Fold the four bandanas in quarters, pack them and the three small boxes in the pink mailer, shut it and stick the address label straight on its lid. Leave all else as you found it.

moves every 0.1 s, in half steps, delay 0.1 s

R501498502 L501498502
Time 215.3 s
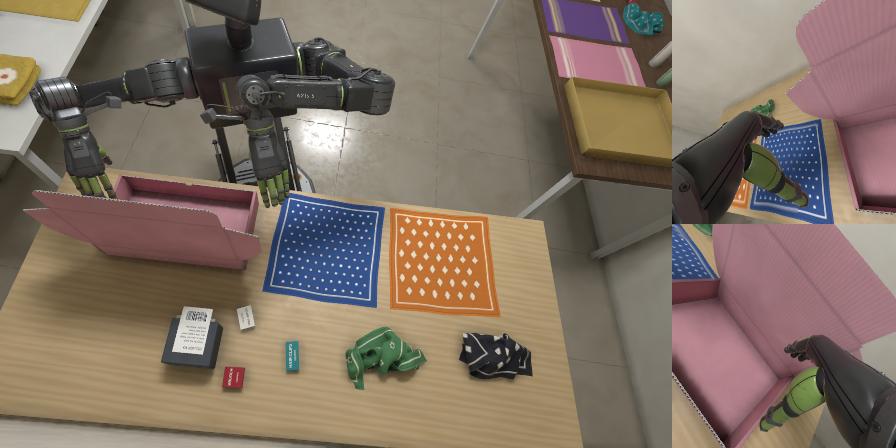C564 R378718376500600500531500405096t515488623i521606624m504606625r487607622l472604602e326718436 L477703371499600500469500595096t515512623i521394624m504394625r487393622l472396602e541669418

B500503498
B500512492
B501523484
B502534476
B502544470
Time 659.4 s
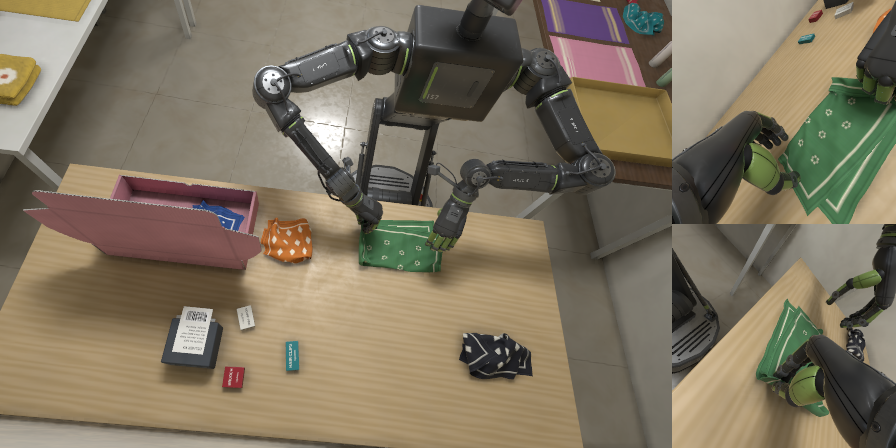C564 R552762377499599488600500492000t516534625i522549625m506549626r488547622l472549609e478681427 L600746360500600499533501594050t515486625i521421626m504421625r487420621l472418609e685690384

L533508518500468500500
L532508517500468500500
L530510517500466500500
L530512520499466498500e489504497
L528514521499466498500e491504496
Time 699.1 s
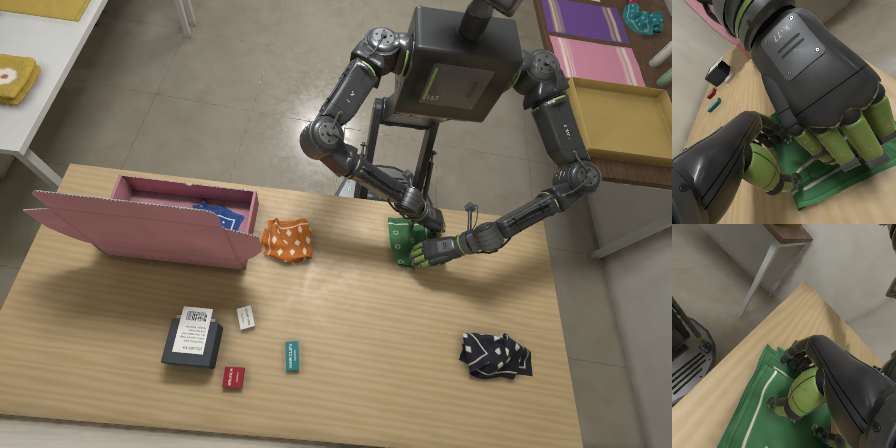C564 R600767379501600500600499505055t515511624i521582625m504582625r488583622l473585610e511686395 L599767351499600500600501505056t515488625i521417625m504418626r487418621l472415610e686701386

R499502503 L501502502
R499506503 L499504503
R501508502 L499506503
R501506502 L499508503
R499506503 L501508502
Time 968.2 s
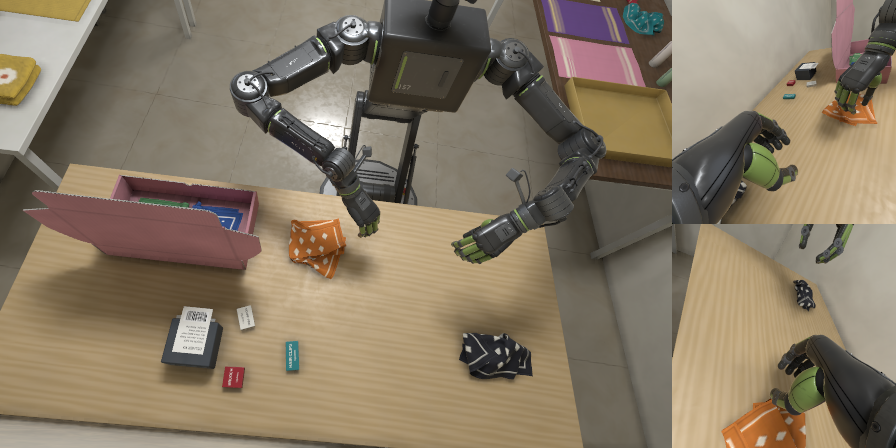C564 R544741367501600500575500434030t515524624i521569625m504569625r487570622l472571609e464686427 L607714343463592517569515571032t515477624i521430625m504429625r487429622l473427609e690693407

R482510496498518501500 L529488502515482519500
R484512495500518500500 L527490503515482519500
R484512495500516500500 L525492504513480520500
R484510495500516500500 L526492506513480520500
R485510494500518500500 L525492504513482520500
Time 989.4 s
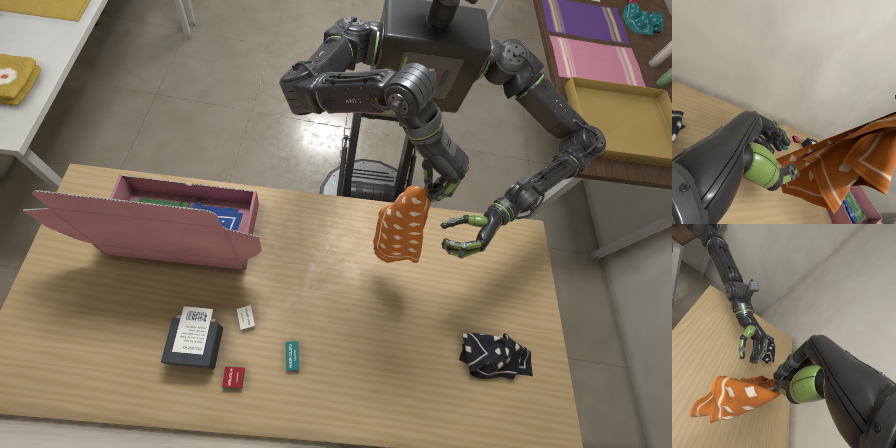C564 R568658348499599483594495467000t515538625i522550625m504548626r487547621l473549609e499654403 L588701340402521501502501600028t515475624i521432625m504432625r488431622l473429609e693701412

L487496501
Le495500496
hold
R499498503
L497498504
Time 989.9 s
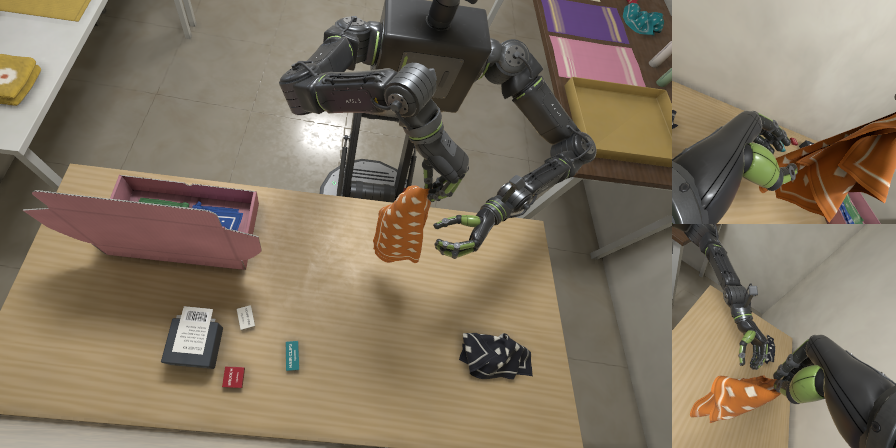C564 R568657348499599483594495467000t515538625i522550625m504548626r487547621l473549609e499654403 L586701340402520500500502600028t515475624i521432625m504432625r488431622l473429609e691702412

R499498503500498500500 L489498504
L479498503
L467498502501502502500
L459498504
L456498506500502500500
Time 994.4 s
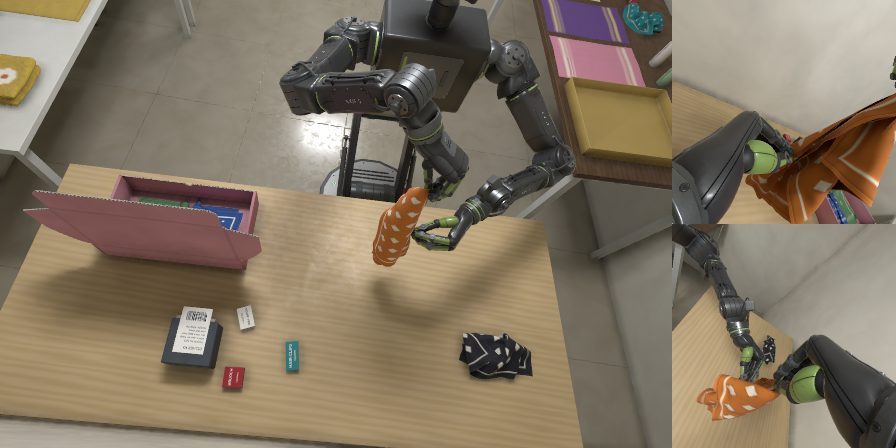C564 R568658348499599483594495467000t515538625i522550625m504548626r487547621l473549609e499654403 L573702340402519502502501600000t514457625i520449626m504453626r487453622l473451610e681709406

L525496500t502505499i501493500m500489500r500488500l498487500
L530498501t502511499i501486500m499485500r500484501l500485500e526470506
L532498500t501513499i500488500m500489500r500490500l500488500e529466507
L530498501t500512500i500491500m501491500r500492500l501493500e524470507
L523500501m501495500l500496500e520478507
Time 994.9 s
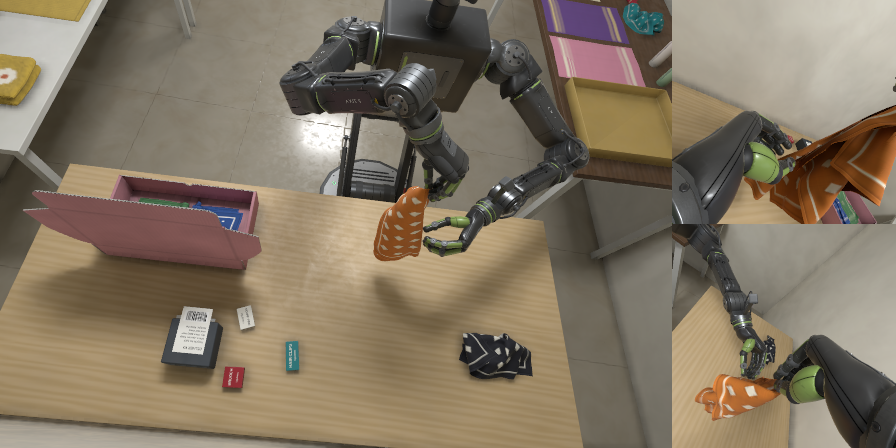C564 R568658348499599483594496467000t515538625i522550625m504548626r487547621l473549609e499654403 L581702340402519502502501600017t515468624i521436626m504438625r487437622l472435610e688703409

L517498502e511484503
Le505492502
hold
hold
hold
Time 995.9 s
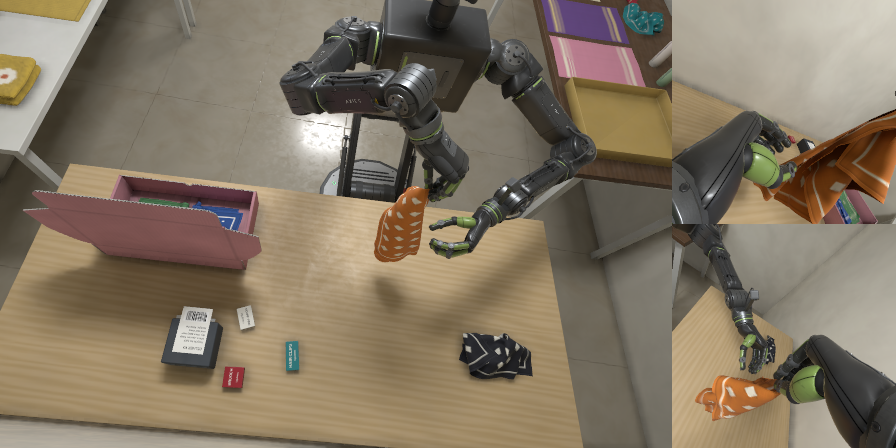C564 R568658348499599483594496467000t515538625i522550625m504548626r487547621l473549609e499654403 L583702340402519502502501600022t515472624i521435625m504434625r487434622l472433610e690701409

hold
hold
hold
hold
L499496503
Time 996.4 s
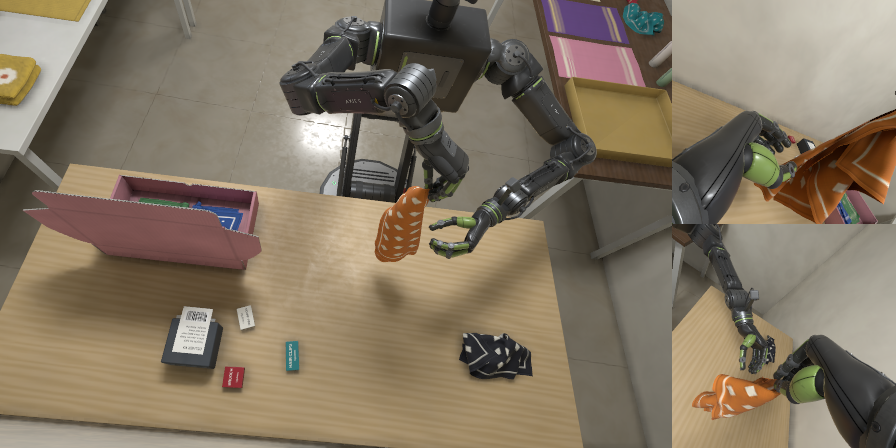C564 R568658348499599483594496467000t515538625i522550625m504548626r487547621l473549609e499654403 L583702340402519502502501600022t515472624i521435625m504434625r487434622l472433610e690701409

hold
L499498503
hold
hold
hold
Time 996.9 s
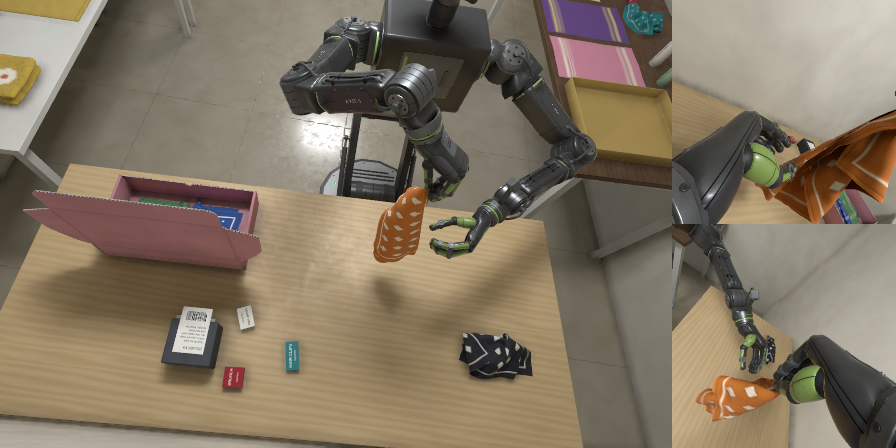C564 R568658348499599483594496467000t515538625i522550625m504548626r487547621l473549609e499654403 L583701340402519502503501600022t515472624i521435625m504434625r487434622l472433610e690701409

hold
hold
hold
hold
hold
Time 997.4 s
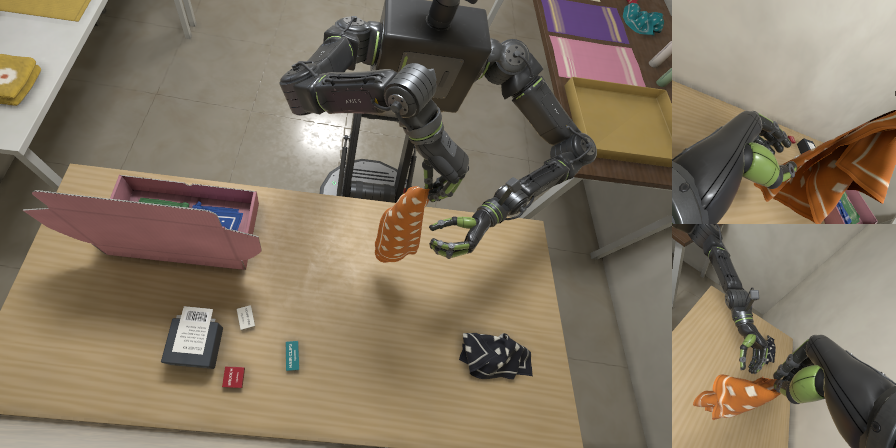C564 R568658348499599483594496467000t515538625i522550625m504548626r487547621l473549609e499654403 L583701340402519502502501600022t515472624i521435625m504434625r487434622l472433610e690701409

hold
hold
L494496510501496497500t500498500i500502500m500502500r500502500l500501500
L493494513502492492500t500496499i500503499
L493492516503486489500t500498500i500502500
L492488518502480487500t500496499i500503499m500501499
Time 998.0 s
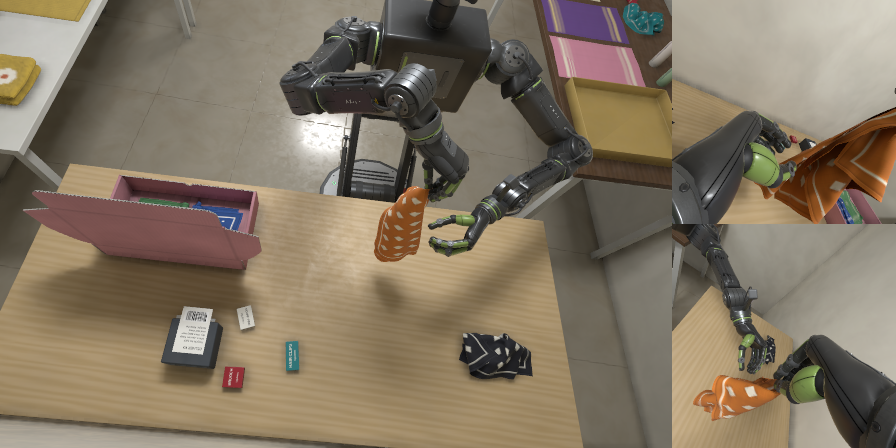C564 R568658348499599483594496467000t515538625i522550625m504548626r487547621l473549609e499654403 L583701341403523498498500600018t515469624i521437625m504436625r487436622l472433610e688706410

L492488518502478487500t500502501i500499501m500501500
L492488518502480487500t500497500i500502500m500502500
L492490518502480487500t500493498i500504499m500503499
L490490519502480487500t500501500i500499500m500499500
L492490518502480487500i500498500
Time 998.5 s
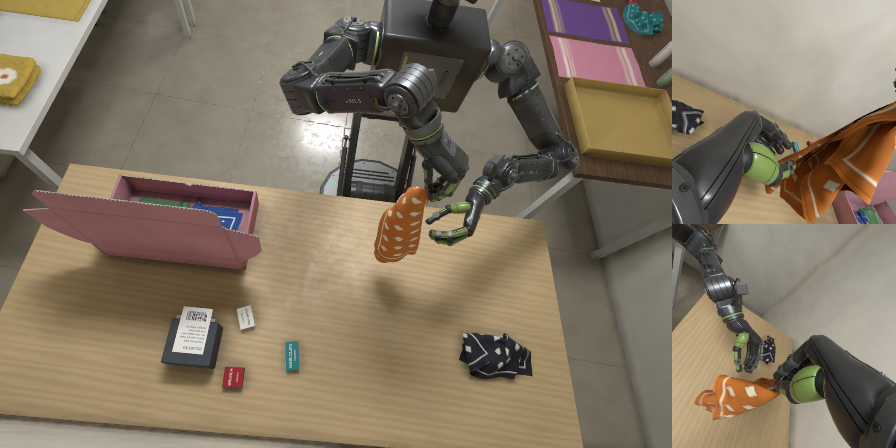C564 R568658348499599483594496467000t515538625i522550625m504548626r487547621l473549609e499654403 L581699345408535480478499598010t515465623i521440625m504439625r487436622l472434610e682711408

L492488518504480486500m500498501
L491490521504480486500
L490490519502480487500
L493492516501484490500
L494494510501490493500
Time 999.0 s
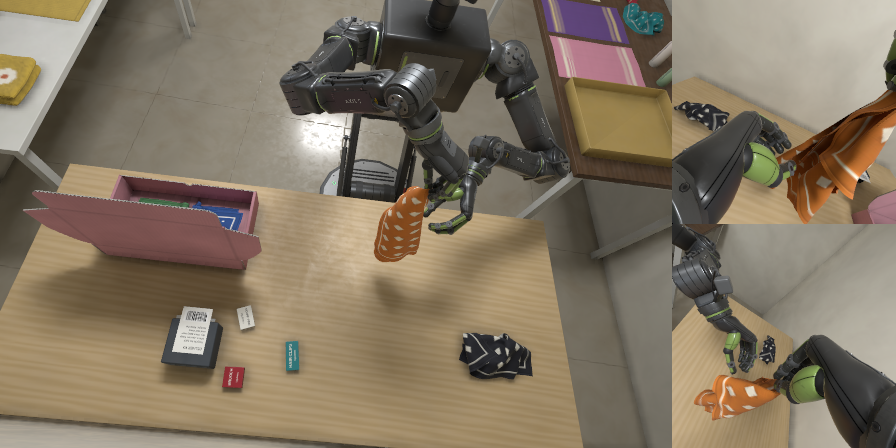C564 R568658348499599483594496467000t515538625i522550625m504548626r487547621l473549609e500654403 L579697349418546464460499592018t515470624i521437625m504437625r487436622l472434610e674710402

L498496505
L500496504501498497500
hold
hold
hold
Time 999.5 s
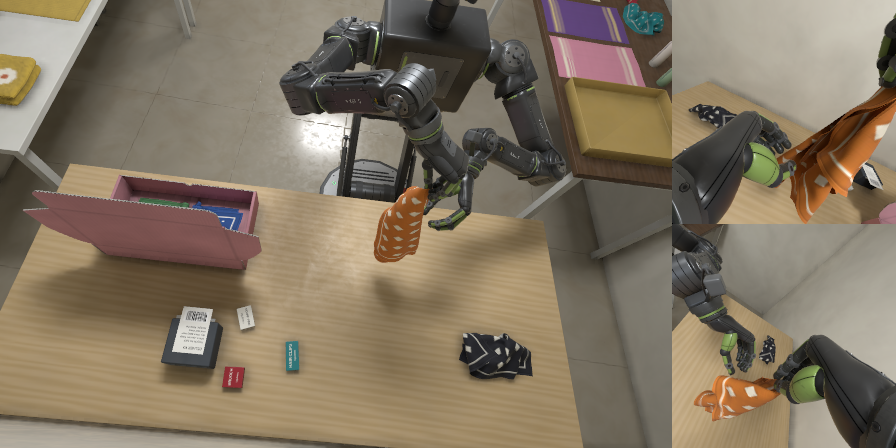C564 R568658348499599483594495467000t515538625i522550625m504548626r487547621l473549609e500654403 L579697349421548462456500590018t515470624i521437625m504437625r487436622l472434610e672710401

R499496503499506498500 L504502503499502503500t500503501i500497501m500497500r500497500l500498499
R499496503498514497500 L511508503499504503500
R499496503495520496500 L516512505499504503500t500502500i500497500
R499494503495524496500 L522512506499504503500
R499494503497526495500 L522514506499504503500
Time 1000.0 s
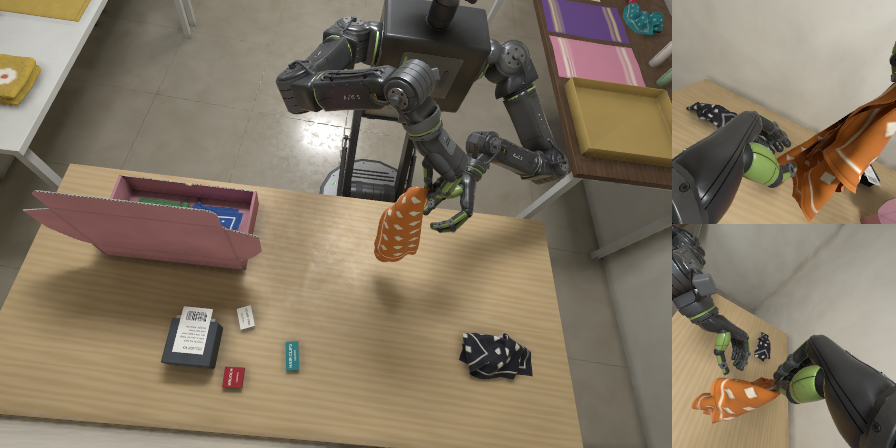C564 R568657348499598481589492455000t515538625i522550625m504548626r487547621l473549609e497654404 L582700350419547464459500591023t515472624i521434625m504434625r487433622l472432609e677712405

R499494503497526495500e487490510 L522516506497504504500
R499494503497526495500 L521514504497506504500
R499494503497526495500 L522514506499506503500
R499494503496526493500 L519514505499504503500e531498524
R500494504497526495500 L517514506499504503500
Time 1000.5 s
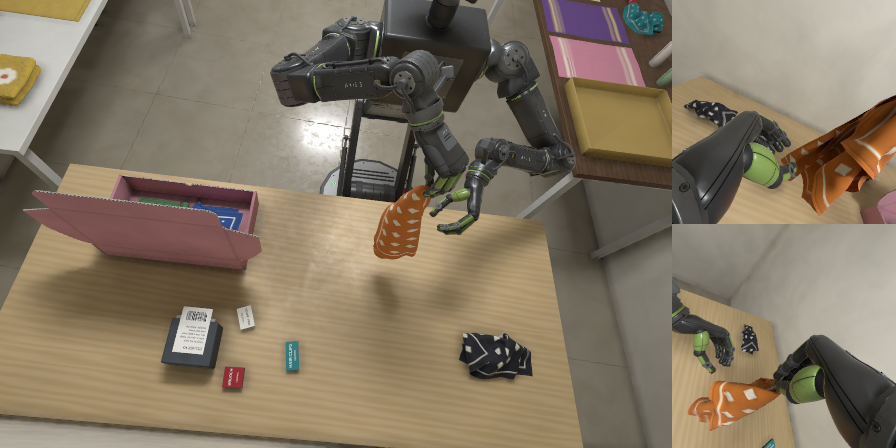C564 R568656348500598479574486434000t515538625i522550626m504548626r487547621l473549609e494652406 L588704351416544467463500593024t515472624i521434625m504434626r487433622l472432609e686713412

R500494504497526495500 L517514506499504503500
R499494503497526495500 L519514505497504504500
R499494503497526495500 L516514505497506504500
R499494503497524495500 L514514504499506503500
R499494503497524495500 L514514504499504503500
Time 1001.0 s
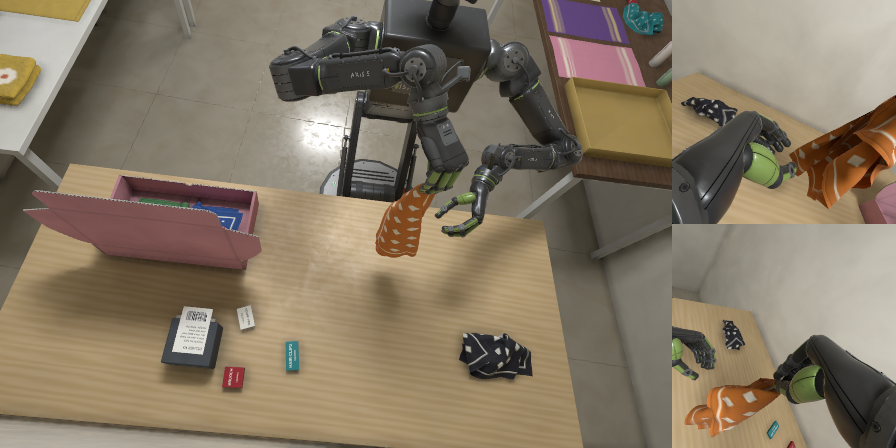C564 R568655348499597477555481419000t515538625i522550626m504548626r487547621l473549609e494650407 L593708352414541471468500595024t515472624i521434625m504434626r487433622l472432609e692713419

R499496503497526495500 L514514504499504503500
R500496504497526495500 L513512502498504505500
R500494504496526493500 L510512501498504505500
R497494504497526495500e506484503 L508514502499504503500
R497494504497526495500 L508512502498504501500
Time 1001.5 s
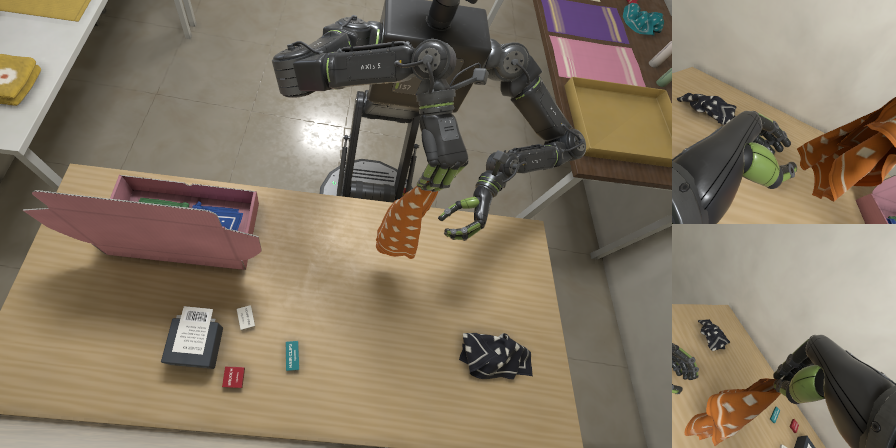C564 R568655348499597475534477409000t515538625i522550626m504548626r487547621l473549609e495647407 L596712352411538474471500596024t515472624i521434625m504434626r487433622l472432609e696713423

R499494503497526495500 L507512501498504501500
R499496503499526494500 L507512501499502503500
R499494503499526494500 L505512502501502502500
R497494504499524494500 L504512503
R497496504499524494500 L505512502498502501500
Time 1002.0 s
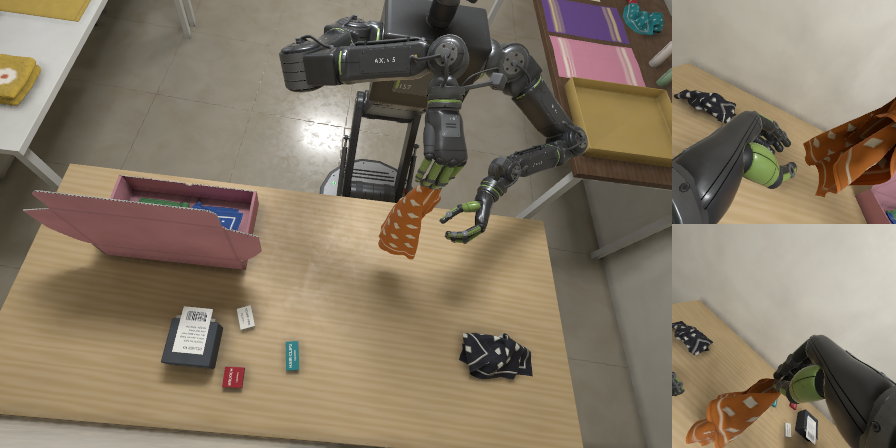C564 R568654348498597474507474404000t515539625i522550626m504548626r487547621l473549609e499643407 L598717352410536476474500597024t515472624i521434625m504434626r487433622l472432609e698713427

R497496504501526493500 L505510502
R499494503501526493500 L505512502499502503500
R499494503498526492500 L504512503
R497494504498526492500e519486501 L504510503
R497496504499526494500 L503510501501502502500
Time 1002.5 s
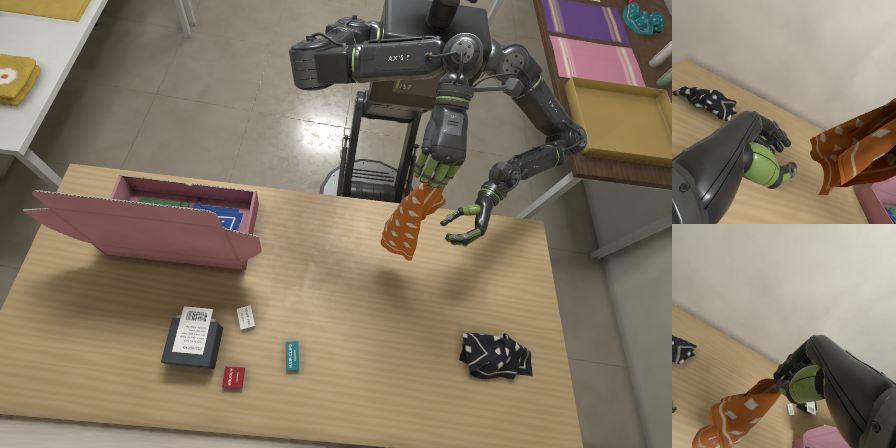C564 R568653348498597474484474405000t515539625i522550626m504547626r487547621l473549609e503641407 L600720352409535477476500597024t515472624i521434625m504434626r487433622l472432609e699714429

R497496504499526494500 L503510501499502503500
R497494504499526494500e521482504 L504512503
R499494503501526493500e521470513 L504512503498502501500
R497494504501526493500e521470513 L504510503
R497494504499526494500e523472512 L503510501501502502500
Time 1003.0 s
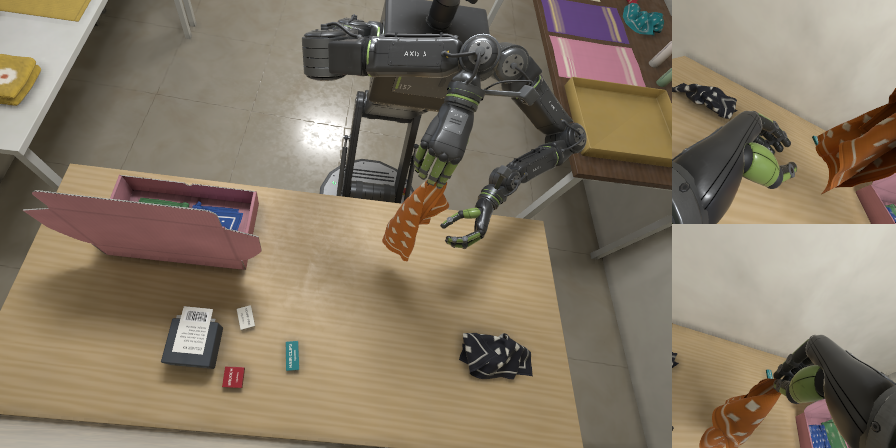C564 R568652348498597474457476413000t515539625i522550626m504547626r487547621l473549609e510634409 L601724352408533479477500597024t515472624i521434625m504434626r487433622l472432609e700715432

R497494504499526494500e524472514 L503510501
R497494504498526492500e525472516 L501512502
R497494504498524492500e527474515 L501510502498502501500
R499494503499524494500e528476514 L501508502
R497494502499526494500e530478513 L503510501499502503500
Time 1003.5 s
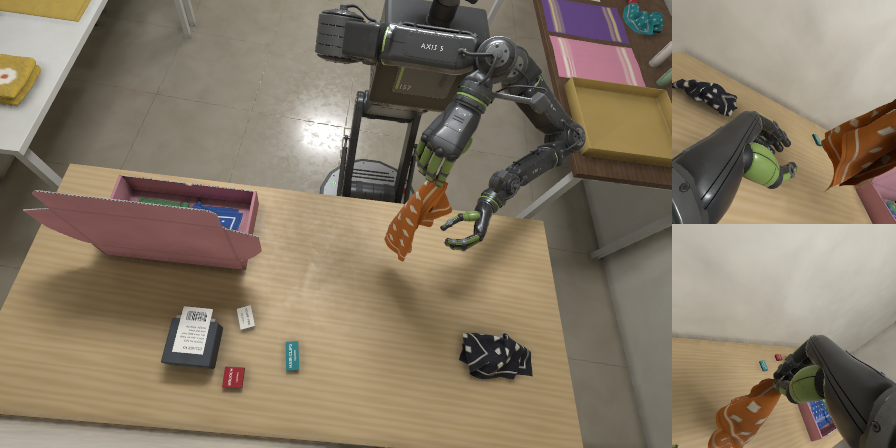C564 R568652348498597474438478425000t516539625i522550626m504547626r487547621l473549609e515628412 L602727352407532480479500598024t515472624i521434625m504434626r487433622l472432609e700715433

R497496504499526494500e530478513 L501510502
R497496504501524493500e532482512 L499510503
R497494504500526491500e534484511 L501508502498502501500
R497494504498526492500 L501510502499502503500
R497494504499526494500e533492507 L499510503
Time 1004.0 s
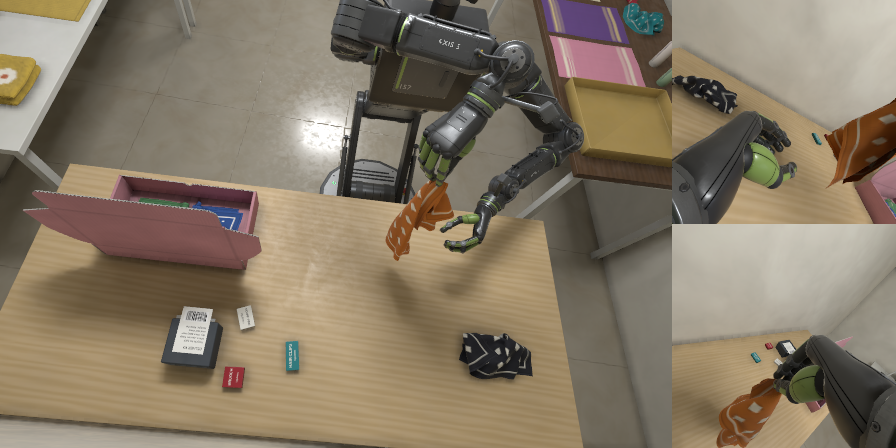C564 R568651348498597474418484445000t516539625i522550626m504547626r487547621l473549609e525622416 L603730352406529481481500598024t515472624i521434625m504434626r487433622l472432609e700717434

R499496503499524494500e534490508 L499508503
R497496504499518494500 L498504501498502501500
R497496504500512496500 L498502501
R497498502 L497500502
R497498502500502500500
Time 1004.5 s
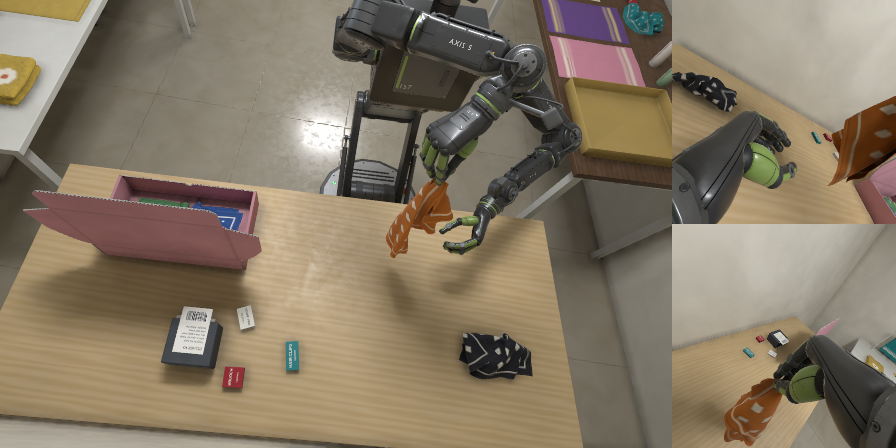C564 R568651348498597474410487458000t516539625i522550626m504547626r487547621l473549609e530621417 L603732352406529482482500598024t515472624i521434625m504434626r487433622l472432609e699718435

hold
hold
hold
hold
hold
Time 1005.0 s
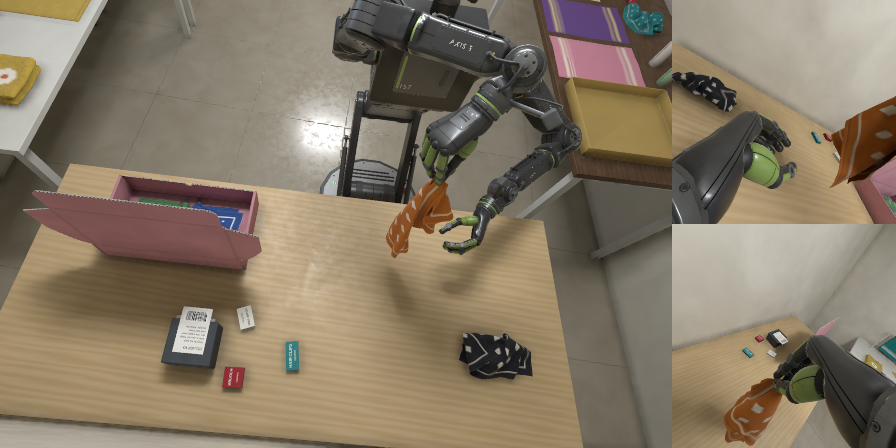C564 R568650348498597474410487458000t516539625i522550626m504547626r487547621l473549609e530621417 L603732352406529482482500598024t515472624i521434625m504434626r487433622l472432609e699718435

hold
hold
hold
hold
hold
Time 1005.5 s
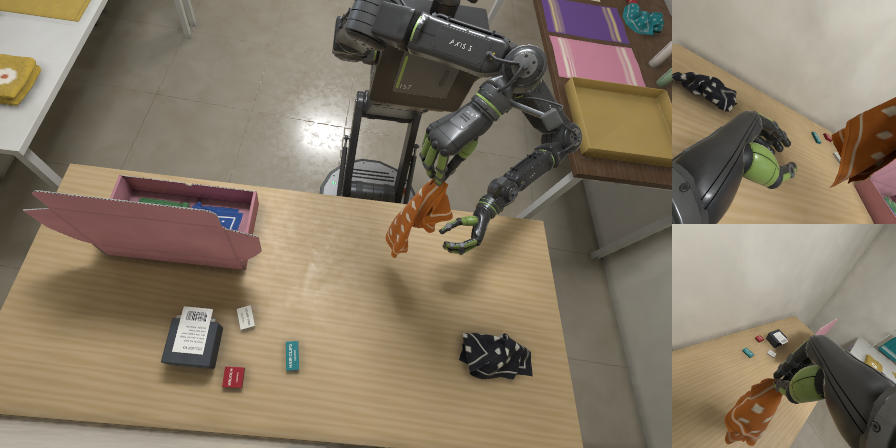C564 R568651348498597474410487458000t516539625i522550626m504547626r487547621l473549609e530621417 L603732352406529482482500598024t515472624i521434625m504434626r487433622l472432609e699718435

hold
hold
hold
hold
hold
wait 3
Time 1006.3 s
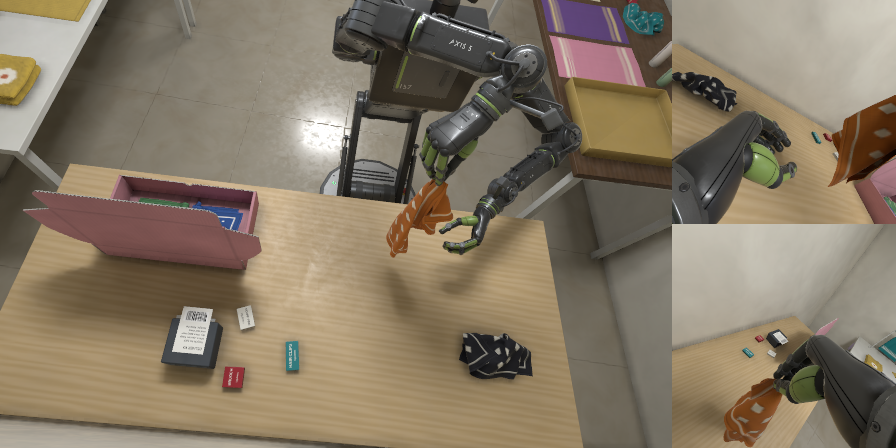C564 R568650348498597474410487458000t516539625i522550626m504547626r487547621l473549609e530621417 L603732352406529482482500598024t515472624i521434625m504434626r487433622l472432609e699718435

hold
hold
hold
hold
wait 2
L488502507501502502500
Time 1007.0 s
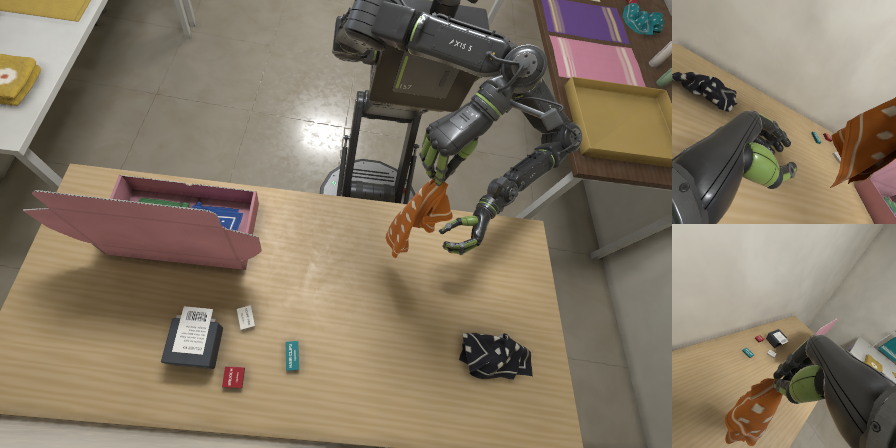C564 R568650348498597474410487458000t516539625i522550626m504547626r487547621l473549609e530621417 L603732352406529482482500598024t515472624i521434625m504434626r487433622l472432609e699718435

L475506509500502504500
L464512513498504505500
L456514515498506505500
L453514515499506507500
L454516516499504507500
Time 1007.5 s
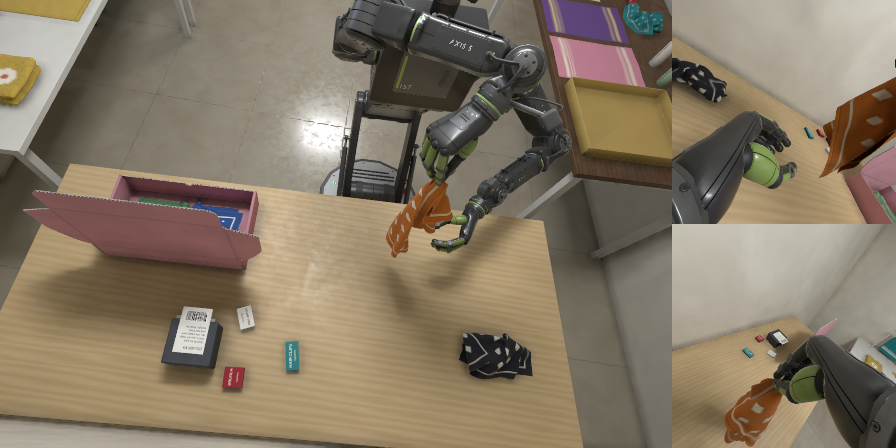C564 R568650348498597474410487458000t516539625i522550626m504547626r487547621l473549609e530621417 L594735355404524486485500599024t515472624i521434625m504434626r487433622l472432609e695723434

L452514517497504506500
L454514516499506507500
L464510513498506505500
L475506509499502503500
L487504505
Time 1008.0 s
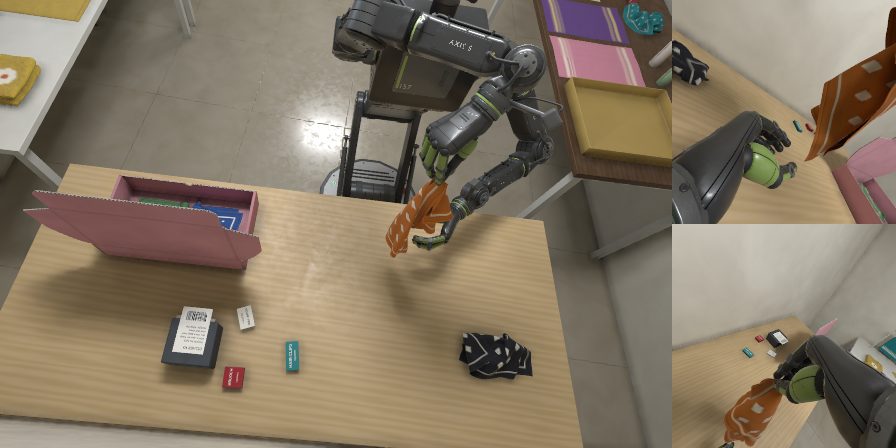C564 R568650348498597474410487458000t516539625i522550626m504547626r487547621l473549609e530621417 L583739358402518490490500599024t515472624i521434625m504434626r487433622l472432609e685734435

L495500503
hold
hold
L492498502t500501500i500499500m500499500r500499500l500499500
L485498502
L479500500e488504486
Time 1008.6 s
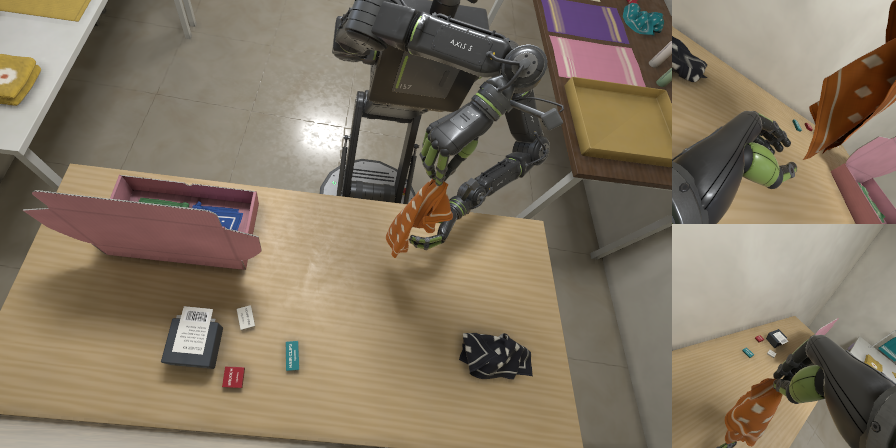C564 R568650348498597474410487458000t516539625i522550626m504547626r487547621l473549609e531621417 L581740358402518490490500599025t515473624i521433625m504433626r487433622l472431609e683735435

L475500500t500501500
L473498501
L475498500
L475498500
L476498502
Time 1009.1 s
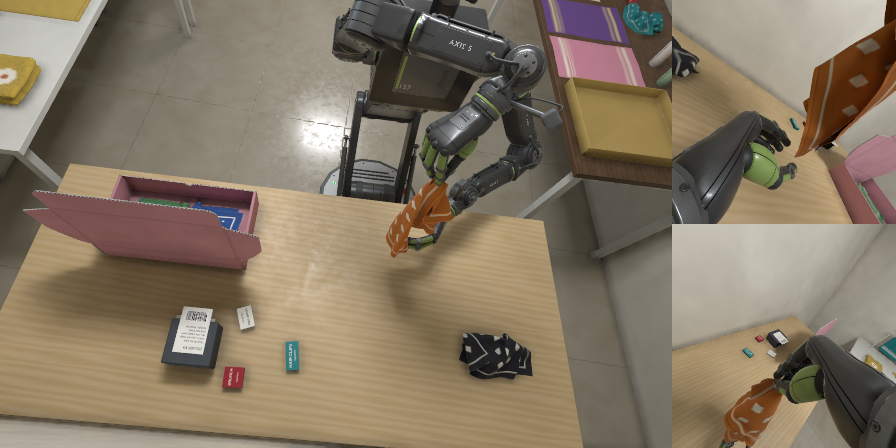C564 R568650348498597474410487458000t516539625i522550626m504547626r487547621l473549609e531621417 L575740358402518490490500599026t515473624i521433625m504433626r487432622l472431609e679737432

L478496501
L479496500
L479492503
L481486503
L483484503498502501500
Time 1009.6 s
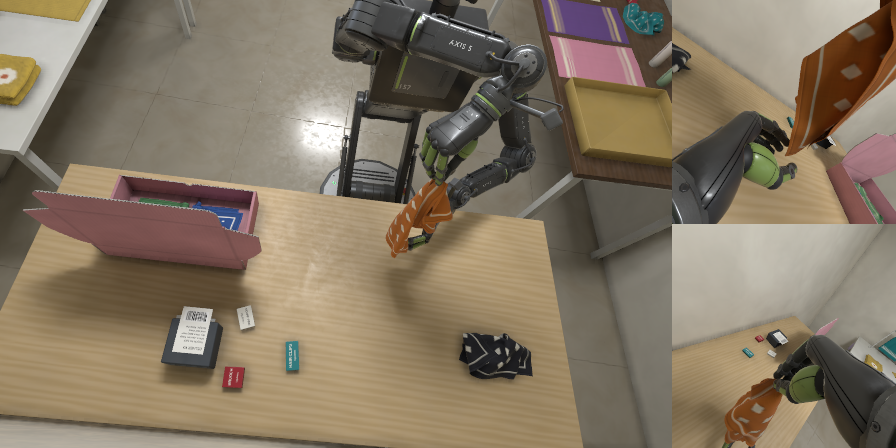C564 R568650348498597474410487458000t516539625i522550626m504547626r487547621l473549609e531621417 L570739358402518490490500599026t515474624i521433625m504433626r487432622l472431609e675739431

L488488502
L495494503500500500500
hold
hold
hold
L504494503
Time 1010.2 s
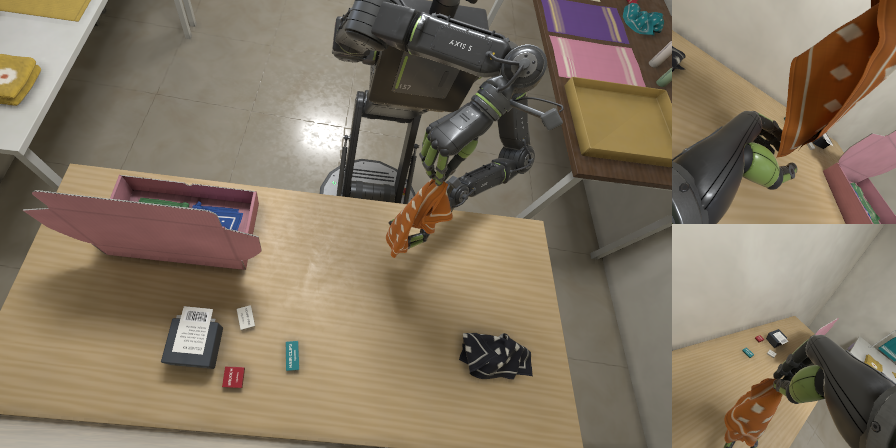C564 R568650348498597474410487458000t516539625i522550626m504547626r487547621l473549609e531621417 L568737358402517490490500600026t515474624i521433625m504433626r487432622l472431609e673739430

L508492502
L511490503
L510490506
L505494504
hold
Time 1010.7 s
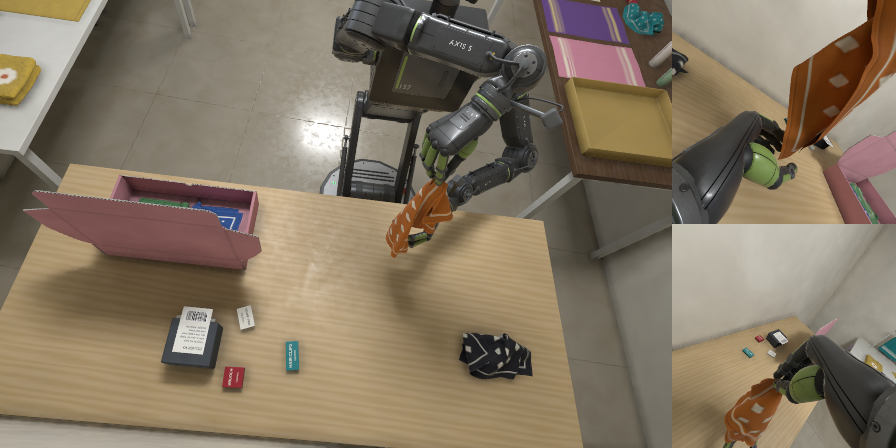C564 R568650348498597474410487458000t516539625i522550626m504547626r487547621l473549609e531621417 L570736358402517490490500600026t515474624i521433625m504433626r487432622l472431609e676738430

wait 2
Lt500496500i500505500m500506500r500506500l501505500
hold
Lt500496500i500505500m500506500r500506500
Lt500496500i500505500m500506500r500506499l500504500
Li500505500m500506500r500506500l500504500
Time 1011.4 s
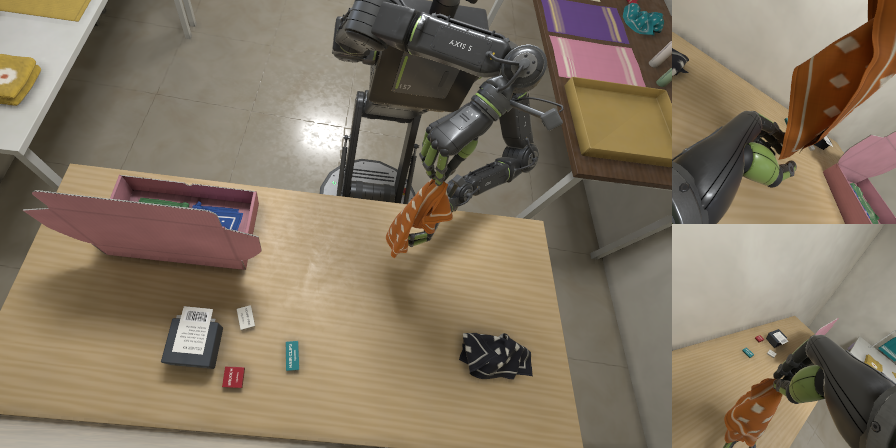C564 R568650348498597474410487458000t516539625i522550626m504547626r487547621l473549609e531621417 L570736358402517490490500600016t515469624i521438625m504439626r487439622l473436609e676738430

Lt500496500i500505500m500506500r500506500l500504500
Lt500496500i500505500m500506499r500505500l500504500
Lt500496500i500505500m500506499r500505500l500504500
Lt500496500i500506500m500504500l500504500
Lt500496500l500504500
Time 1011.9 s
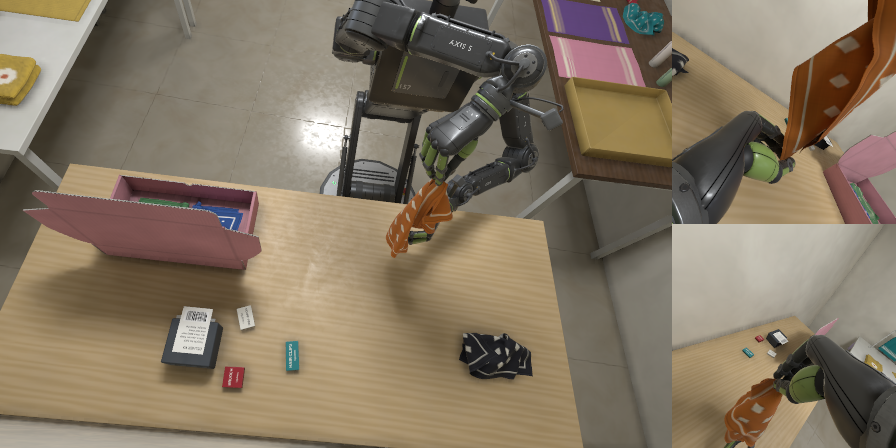C564 R568650348498597474410487458000t516539625i522550626m504547626r487547621l473549609e531621417 L570736358402517490490500600003t515464624i521445626m504448625r487447622l473442609e676738430

Lt500496500i500506499m500504500r500505500l500504500
Lt500495500i500506499m500504500l500504500
Lt500494500l500504500
Lt500495499i499503499m500502499l500504500
Lt501489497i499506498m500504498
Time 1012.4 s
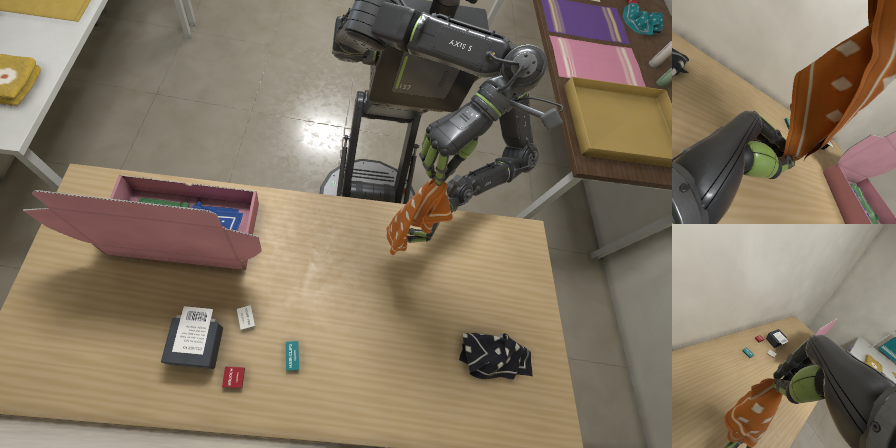C564 R568650348498597474410487458000t516539625i522550626m504547626r487547621l473549609e531621417 L570736358402517490490500600000t515463626i522450626m504451626r487453622l472448609e676738430

Lt502483494i498510496m501506497
Lt502480492i498512495
Lm501506497
hold
hold
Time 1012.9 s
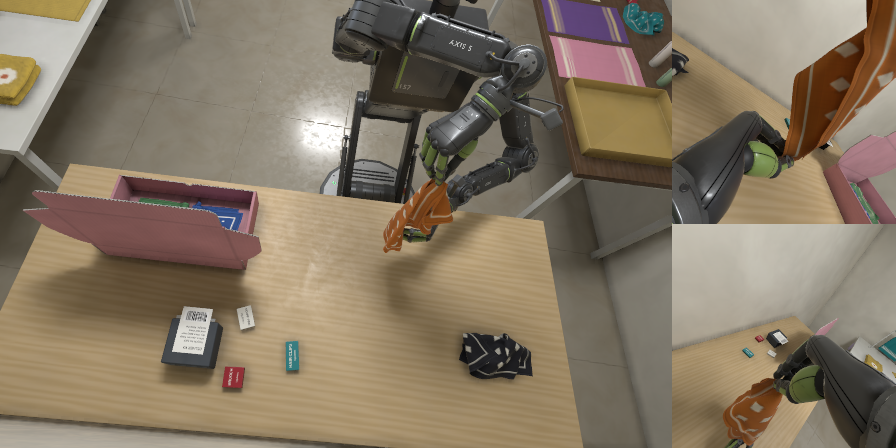C564 R568651348498597474410487458000t516539625i522550626m504547626r487547621l473549609e531621417 L570736358402517490490500600000t513462625i520449626m505452626r487453622l472451609e676738430

hold
hold
hold
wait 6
R493498504501496502500 L512488500500500496500
R489498504499488503500 L525476500499500489500
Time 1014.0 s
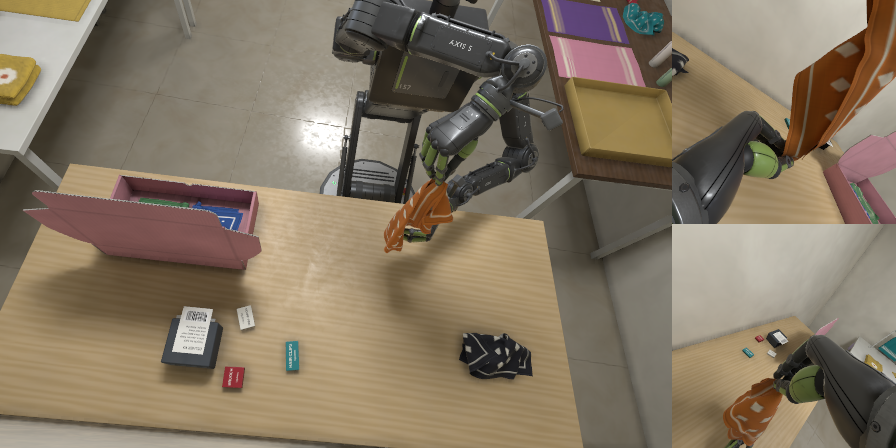C564 R568650348498597474410487458000t516539625i522550626m504547626r487547621l473549609e531621417 L570736358402517490490500600000t513462625i520449626m504452626r487453622l472451609e676738430

R484498504500482504500 L536464498498502485500
R481502503501476506500 L542458497498502480500
R479502503501474506500e457494510 L545454495497502479500
R480502504499476507500 L543454495498502480500
R480504504499476507500 L541452496498502480500
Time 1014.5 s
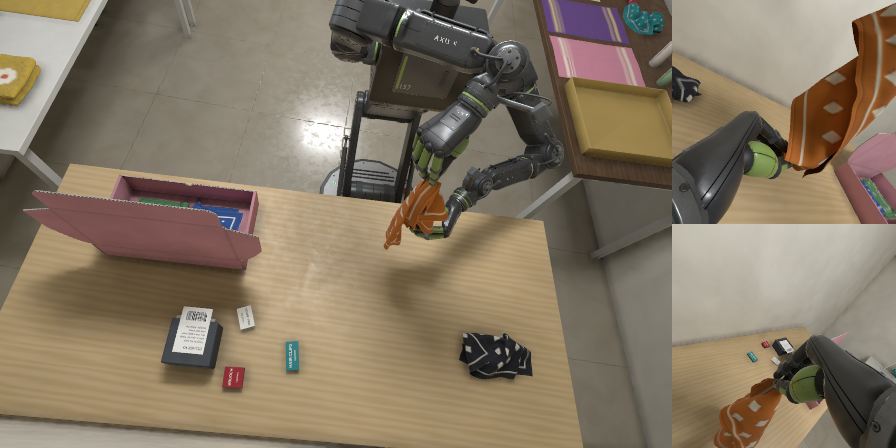C564 R563651349498597474421483441000t516539625i522550626m504547626r487547621l473549609e520619419 L582726357406533491491503600000t513462625i520449626m504453626r487453622l472451609e691719423

R481506503501476506500 L539450497497502479500e538420481
R481508503501476506500 L534450495497502479500e531422483
R484508504501474506500 L531450494498502480500e524430486
R484508504501474506500 L526450497498502480500e517440490
R486508503500476504500 L521450497497502479500e513448490
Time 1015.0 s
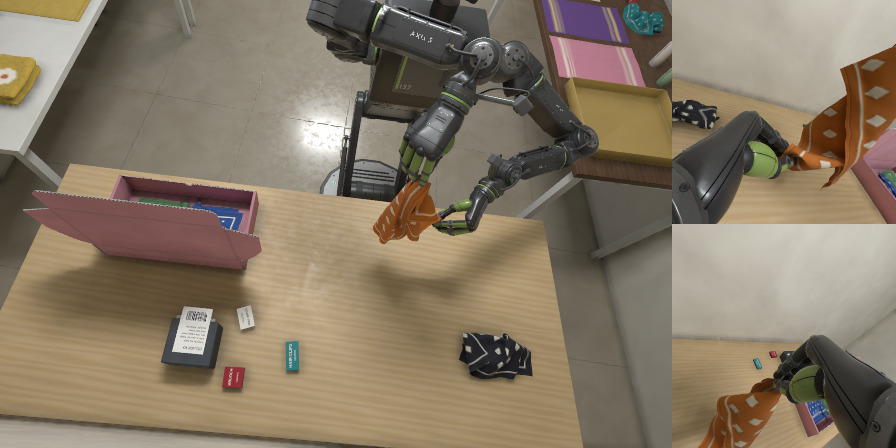C564 R559654349498597474439478424000t515539625i522550626m504547626r487547621l473549609e508621421 L593713355414550491494506600000t513462625i520449626m504453626r487453622l472451609e699700419

R486510503500476504500 L516448496496502480500e507450487
R488512502501476506500 L510448497497502481500
R489510504500478500500 L504446495497500479500
R489512504499480494500 L498446497496500477500
R488514502498484485500 L495446498494498476500
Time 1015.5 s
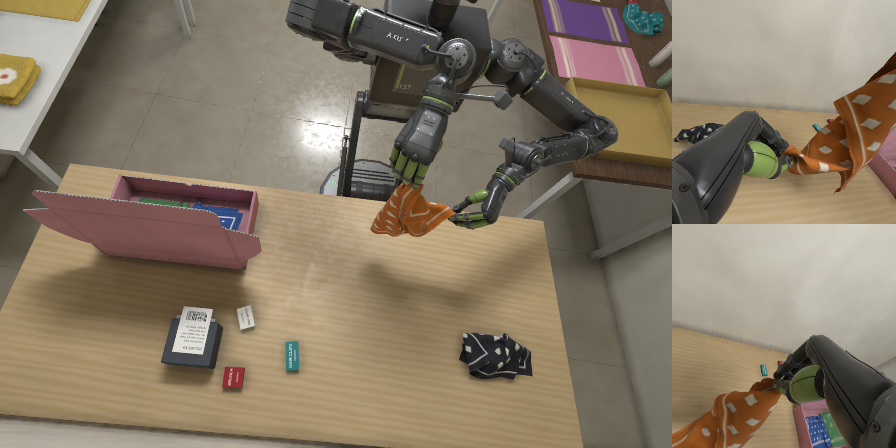C564 R557657349501597474458477412000t515539625i522550626m504547626r487547621l473549609e498624422 L597700353425566490496510599000t513462625i520449626m504453626r487453622l472451609e698688414

R488516502499488478500 L495446498493498474500
R488520502499488478500 L494444497493498474500
R488522502499488478500 L494444497491498475500
R488526502501488477500 L494444497491498475500
R489528501501488477500 L495444496494498476500
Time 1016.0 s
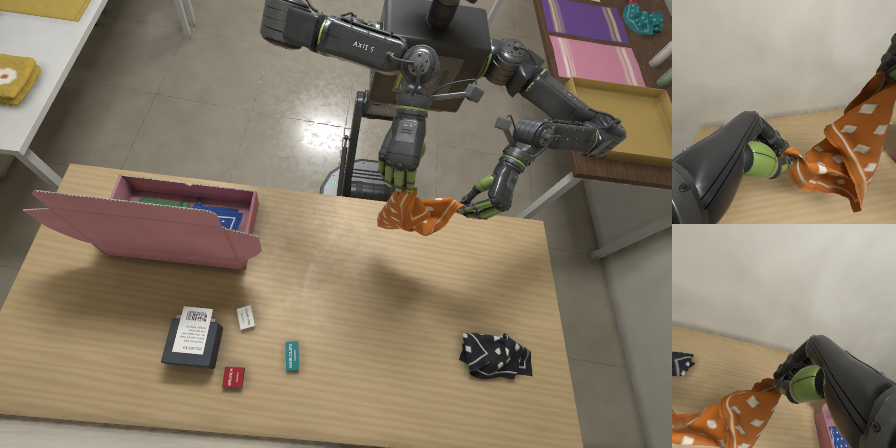C564 R555662349521595475464483408000t515539624i522550626m504547626r487547621l473549609e487631423 L596687352441579485497517598000t513462625i520449626m504453626r487453622l472451609e693679407

R489532501498488476500e456538511 L495444496494496476500e469446476
R490534503498488476500 L494442497491496475500
R490536503499488478500 L492442498491498475500
R492536502499488478500 L494442497493498474500
R494540501499488478500 L493442495494498476500
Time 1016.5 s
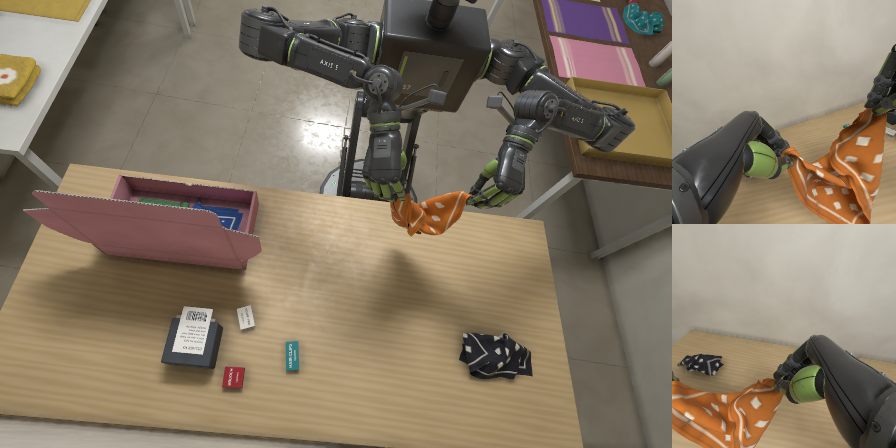C564 R553672349546586478473490404000t515539624i522550626m504548626r487547621l473549609e473645426 L595671350463590477500525597000t513462625i520449626m504453626r487453622l472451609e681663400

R494542501501488477500 L493442495492498477500
R494544501501488477500 L493442495491498475500
R494544501499488478500 L493440495491496475500
R494546501499488478500 L491438496491496475500
R497546502499488478500 L491442496494498476500e458446503
